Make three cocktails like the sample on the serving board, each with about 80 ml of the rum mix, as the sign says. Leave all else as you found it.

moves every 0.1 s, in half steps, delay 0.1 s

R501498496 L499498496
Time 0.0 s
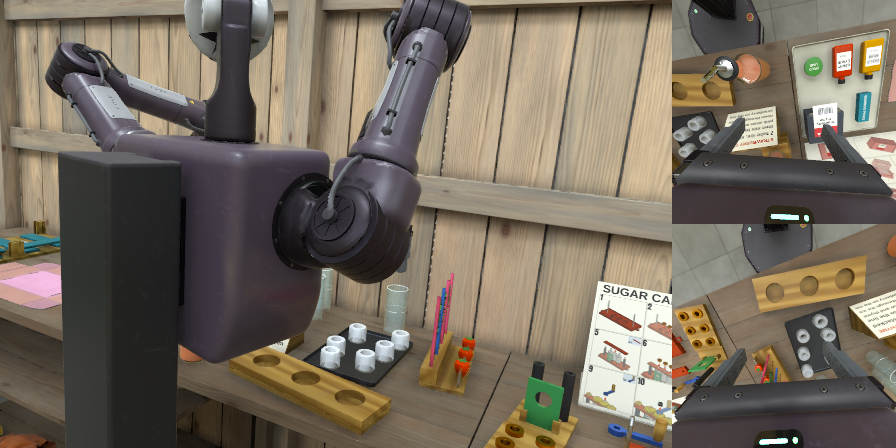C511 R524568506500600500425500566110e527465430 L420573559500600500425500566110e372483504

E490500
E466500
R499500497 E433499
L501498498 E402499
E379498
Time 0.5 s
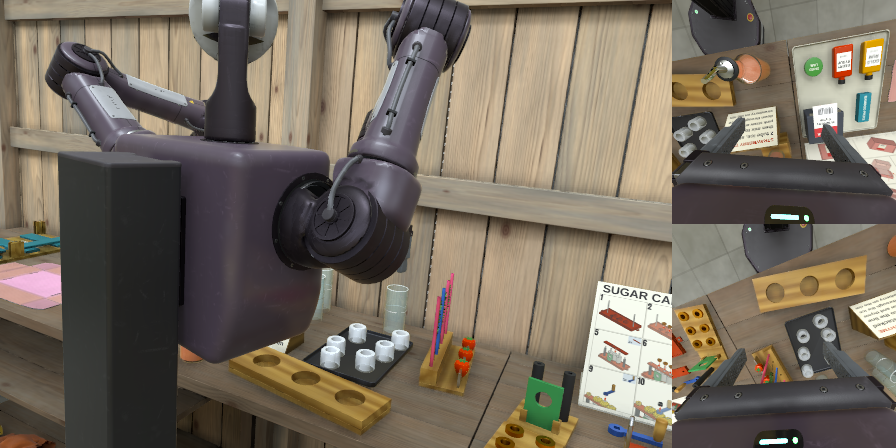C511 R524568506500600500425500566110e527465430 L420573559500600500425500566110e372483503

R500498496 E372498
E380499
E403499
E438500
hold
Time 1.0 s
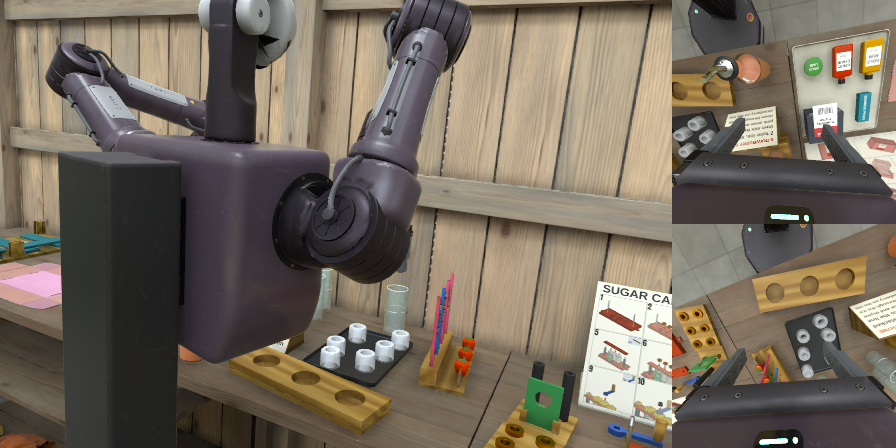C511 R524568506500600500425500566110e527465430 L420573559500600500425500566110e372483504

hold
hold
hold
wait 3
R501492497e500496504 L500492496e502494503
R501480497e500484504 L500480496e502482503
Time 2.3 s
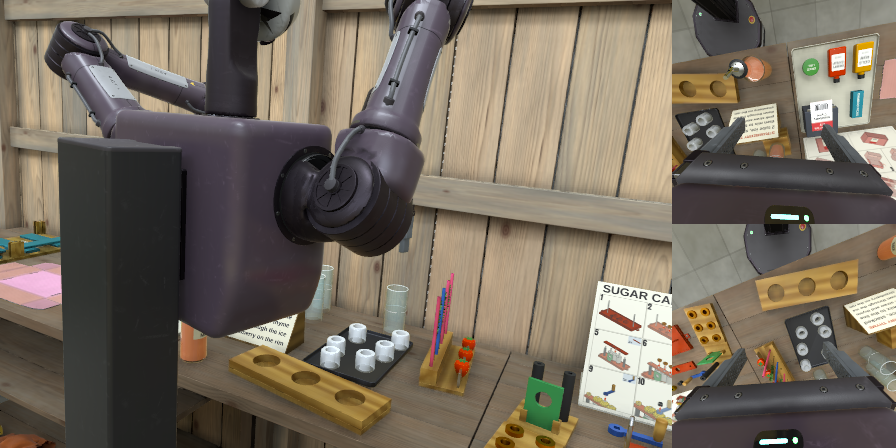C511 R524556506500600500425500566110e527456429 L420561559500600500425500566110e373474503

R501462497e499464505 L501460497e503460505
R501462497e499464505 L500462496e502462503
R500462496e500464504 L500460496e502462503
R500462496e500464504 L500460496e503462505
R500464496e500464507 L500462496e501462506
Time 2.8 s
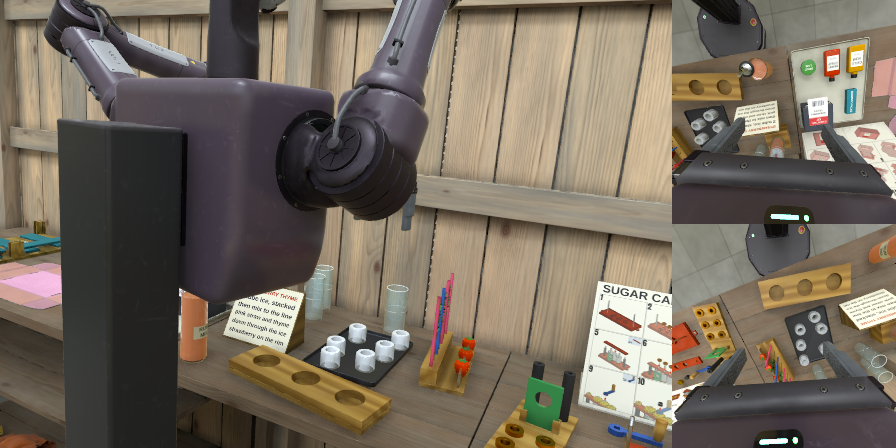C511 R524546506500600500425500566110e527445429 L420550559500600500425500566110e373463503

R501472497e502466511 L501472497e501466509
R501486497e502480511 L501486497e501480509
hold
hold
hold
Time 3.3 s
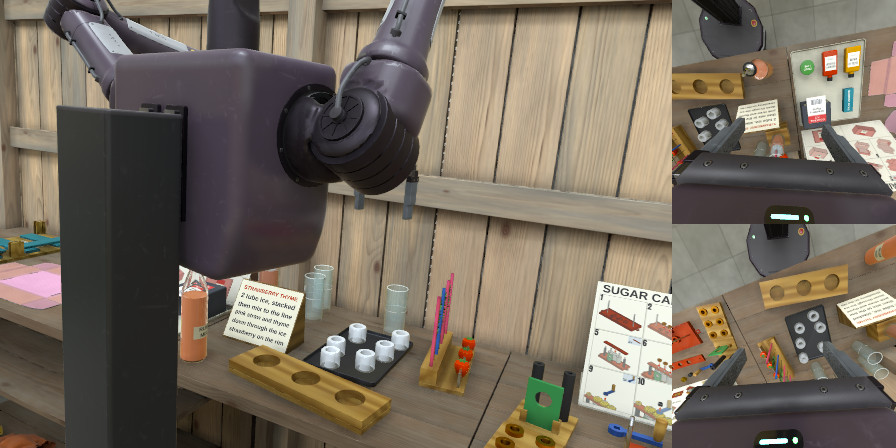C511 R524541506500600500425500566110e527438430 L420546559500600500425500566110e372456504

L500496496
hold
B505502507
B515505522
B527509538
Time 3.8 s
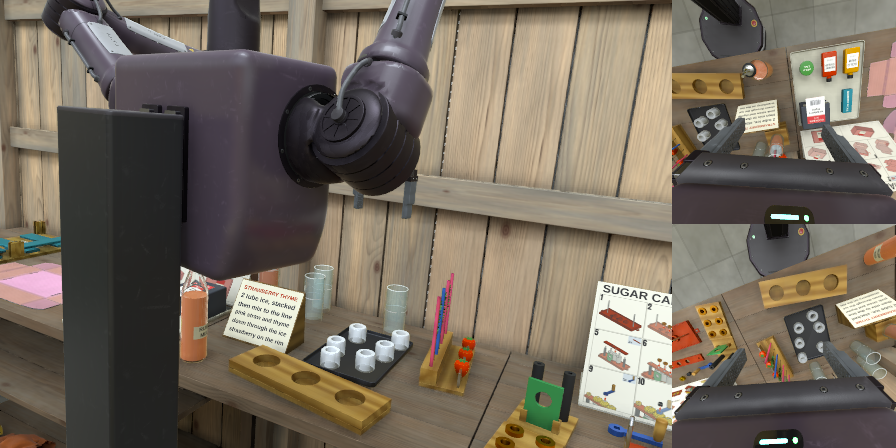C511 R524541507500600500424500565110e527438431 L419545559500600500424500565110e372456504

B535512549
B538513553
B535512550
B528510539
B516506524
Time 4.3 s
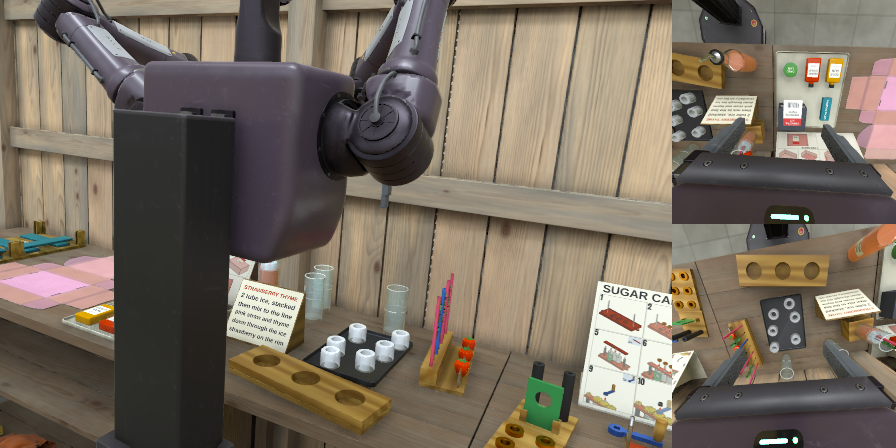C511 R513542541500600499413501550110e530438463 L401547572500600499413500550110e365456506

hold
hold
hold
hold
hold
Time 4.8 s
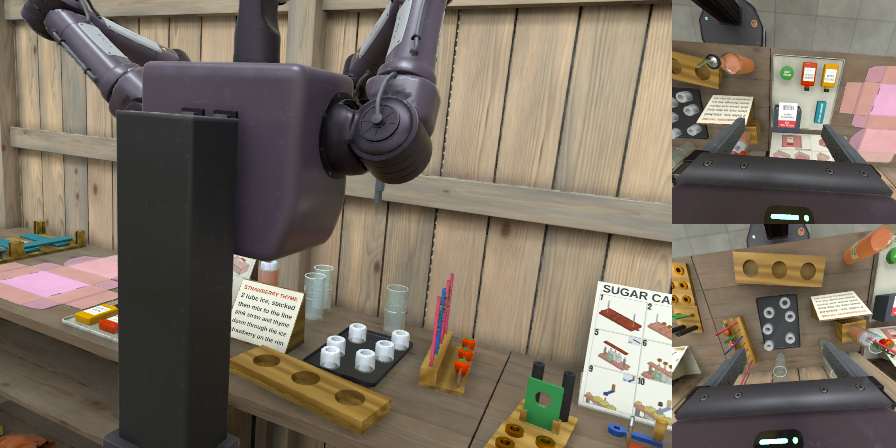C511 R511540540500600500412500548110e531438468 L398545569500600501412500548110e363456505

hold
hold
hold
hold
hold
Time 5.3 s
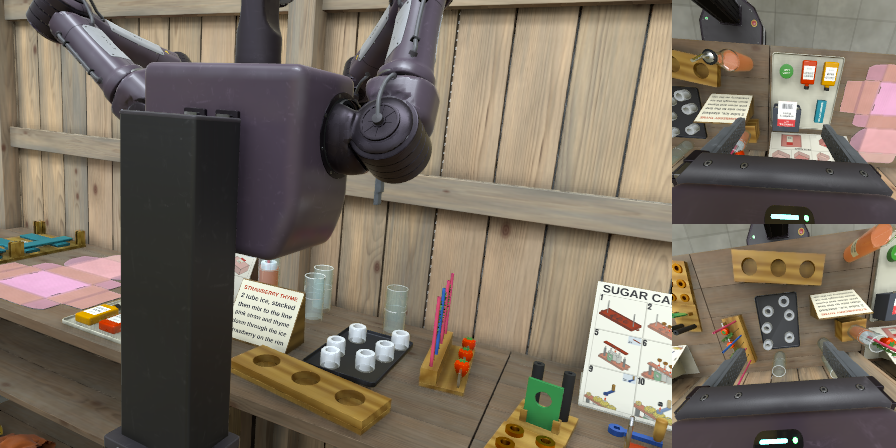C511 R511541543500600500412500548110e530438469 L397546571500600500412500548110e363456506

E496500
E480500
E463500
E458500
E470500
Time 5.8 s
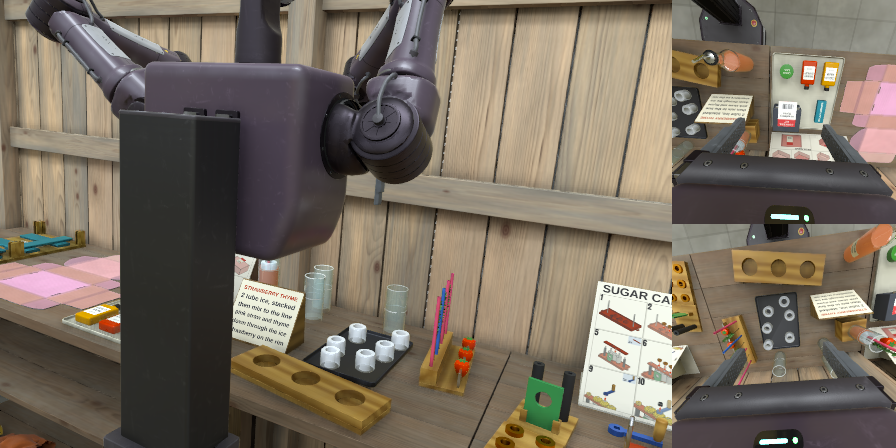C511 R511541543500600500412500548110e530438469 L398546571500600500412500548110e363456506

hold
hold
hold
hold
hold
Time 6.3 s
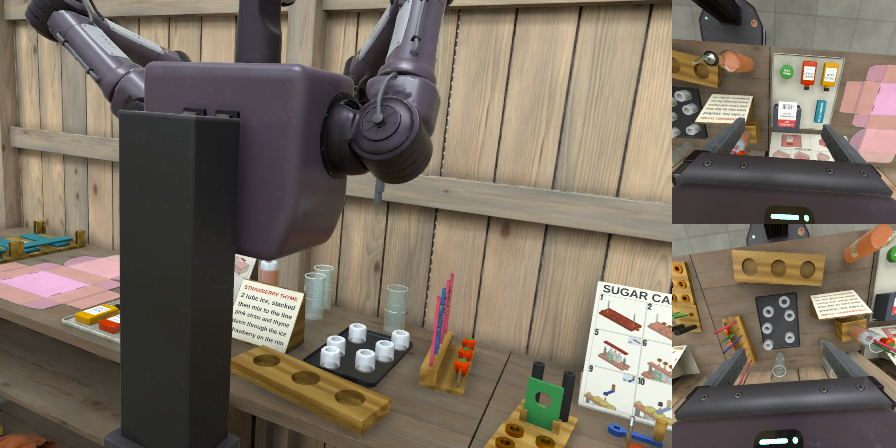C511 R511541542500600500412500548110e530438469 L398546571500600500412500548110e363456506

hold
hold
R500500496
R497502499501504502500
R494504501502508504500
R492506502502512504500
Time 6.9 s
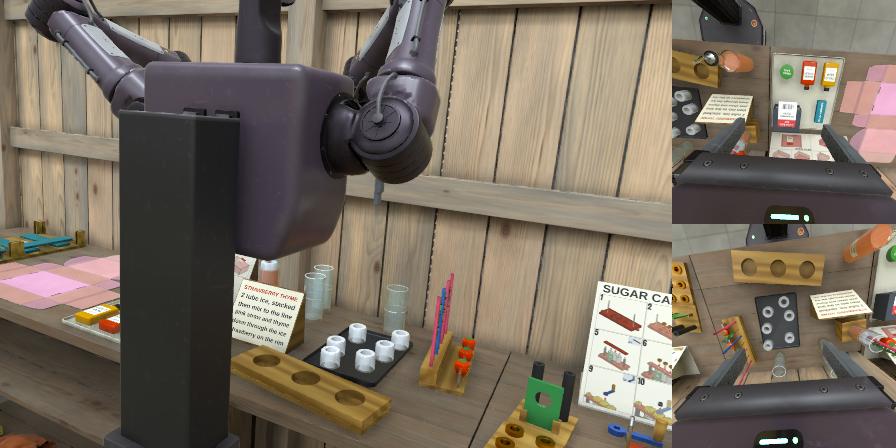C511 R511541543500600500413500549110e531438470 L398546571500600500412500548110e363456506

R488508504501516506500
R484510504502520508500
R481512506502524508500e508512514
R477512508503528510500e509512516
R475514509502532512500e517516518
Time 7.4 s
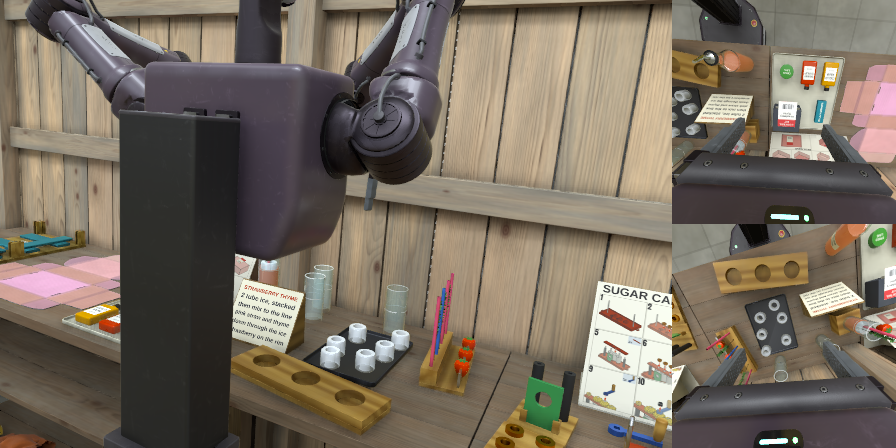C511 R507544545494600502422494563110e534441472 L398546571500600500412500548110e363456506

R472516511501536515500e520520521
R471516513500540516500e523524522
R469516514498544517500e524526523
R466516514497546520500e526528522
R463514516496550522500e528530521
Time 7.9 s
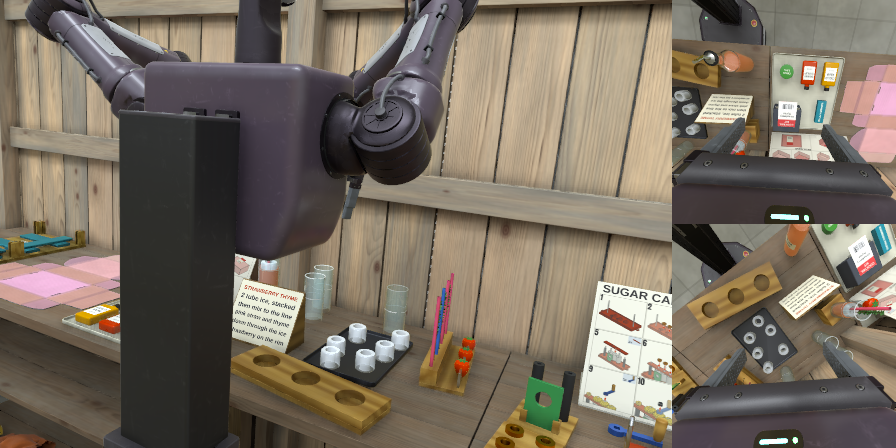C511 R498549549482598506452485586110e540446477 L398546571500600500412500548110e363456506

R461514516495554523500e528534521
R462512518493558524500e530536522
R465510519490560528500e532538521
R466510521487562530500e531542520
R464508522483566532500e529546521
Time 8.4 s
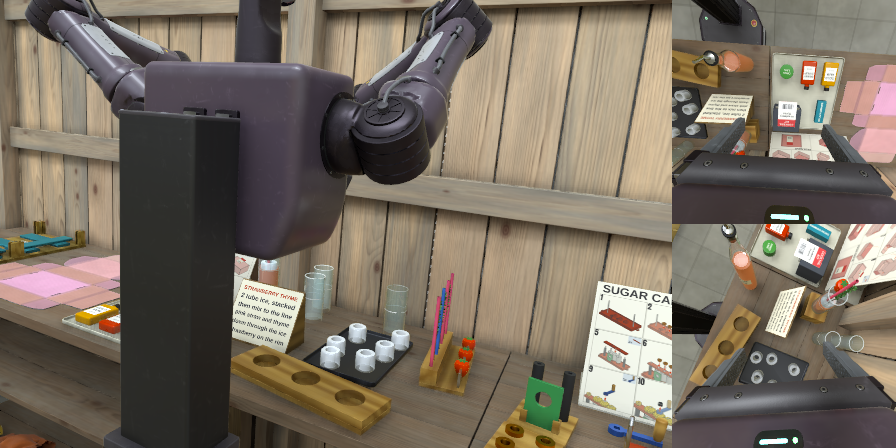C511 R488553555465592514506487599110e548455482 L398546571500600500412500548110e363456506

R467506523481568536500e530546518
R470504525477570537500e529548516
R475504525475570538500e529552516
R479504528472570540500e528554514
R484504529468570542500e526554511
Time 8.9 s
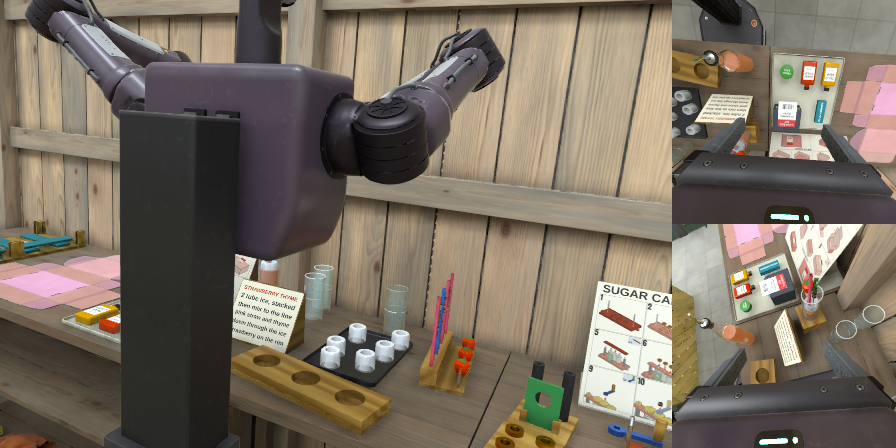C511 R479555562448582526565518574110e557467486 L398546571500600500412500548110e363456506

R488502529467570543500e525556509
R495502528465570544500e526556506
R500504530463570545500e523558505
R505506529464568547500e522556502
R509508529462566548500e520552498
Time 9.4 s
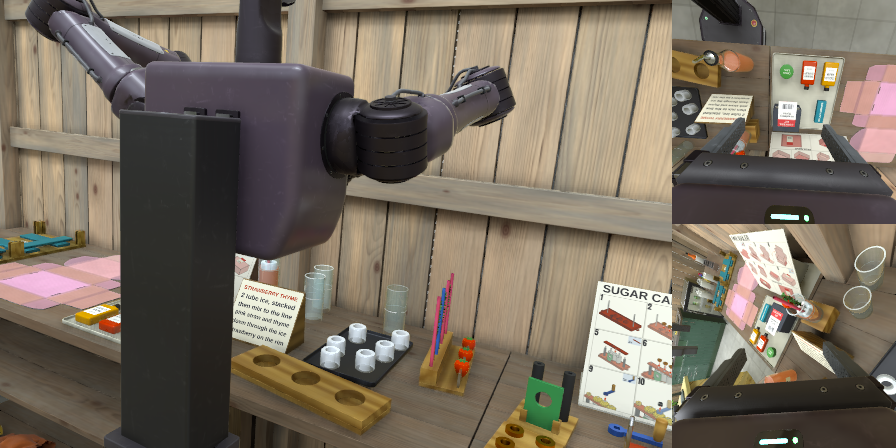C511 R476556572439568540576564508110e565482488 L398546571500600500412500548110e363456506

R515508528460564549500e517554498
R520510528462562548500e516552496
R525514525462560548500e515554494
R529514523464558547500e514550492 Le501500506
R532518521464556547500e511548492
